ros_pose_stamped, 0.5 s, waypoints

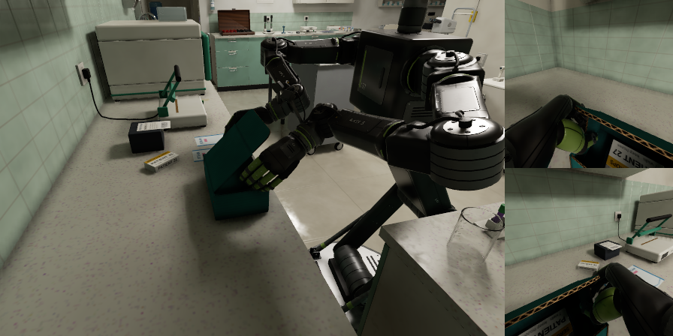R 526 67 109, 53 44 -73, 75 -65 15, 14, tips 15 34 124, 21 65 126, 4 60 125, -12 56 121, -28 58 110. L 499 254 106, 62 -25 -75, -53 -83 -16, 9, tips 15 -34 125, 21 -64 126, 4 -53 125, -12 -52 122, -28 -53 109. Base. Camera 556 831 464, -10 -86 -50, -99 11 0
right_pose: {position: {x: 0.5265, y: 0.0671, z: 0.1089}, orientation: {x: -0.833, y: -0.412, z: -0.360, w: 0.085}}
right_gripper: {position: 0.0138}
right_thumb: {thumb_x: 0.0150, thumb_y: 0.0336, thumb_z: 0.1236}
right_index: {index_x: 0.0213, index_y: 0.0651, index_z: 0.1260}
right_middle: {middle_x: 0.0045, middle_y: 0.0595, middle_z: 0.1252}
right_ring: {ring_x: -0.0125, ring_y: 0.0556, ring_z: 0.1212}
right_little: {little_x: -0.0277, little_y: 0.0582, little_z: 0.1096}
left_pose: {position: {x: 0.4992, y: 0.2537, z: 0.1062}, orientation: {x: 0.889, y: -0.287, z: 0.356, w: 0.027}}
left_gripper: {position: 0.0093}
left_thumb: {thumb_x: 0.0154, thumb_y: -0.0341, thumb_z: 0.1246}
left_index: {index_x: 0.0210, index_y: -0.0640, index_z: 0.1261}
left_middle: {middle_x: 0.0043, middle_y: -0.0528, middle_z: 0.1248}
left_ring: {ring_x: -0.0123, ring_y: -0.0516, ring_z: 0.1217}
left_little: {little_x: -0.0277, little_y: -0.0535, little_z: 0.1094}
base: {forward: 0.0000, left: 0.0000, turn_left: 0.000}

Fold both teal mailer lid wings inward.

right_pose: {position: {x: 0.5264, y: 0.0689, z: 0.1063}, orientation: {x: -0.833, y: -0.414, z: -0.356, w: 0.086}}
right_gripper: {position: 0.0310}
right_thumb: {thumb_x: 0.0151, thumb_y: 0.0240, thumb_z: 0.1239}
right_index: {index_x: 0.0209, index_y: 0.0698, index_z: 0.1249}
right_middle: {middle_x: 0.0045, middle_y: 0.0698, middle_z: 0.1253}
right_ring: {ring_x: -0.0125, ring_y: 0.0691, ring_z: 0.1212}
right_little: {little_x: -0.0278, little_y: 0.0712, little_z: 0.1096}
left_pose: {position: {x: 0.5001, y: 0.2521, z: 0.1041}, orientation: {x: 0.889, y: -0.291, z: 0.352, w: 0.029}}
left_gripper: {position: 0.0000}
left_thumb: {thumb_x: 0.0152, thumb_y: -0.0437, thumb_z: 0.1213}
left_index: {index_x: 0.0210, index_y: -0.0545, index_z: 0.1230}
left_middle: {middle_x: 0.0043, middle_y: -0.0529, middle_z: 0.1243}
left_ring: {ring_x: -0.0123, ring_y: -0.0524, ring_z: 0.1217}
left_little: {little_x: -0.0278, little_y: -0.0546, little_z: 0.1094}
base: {forward: 0.0004, left: 0.0001, turn_left: 0.000}
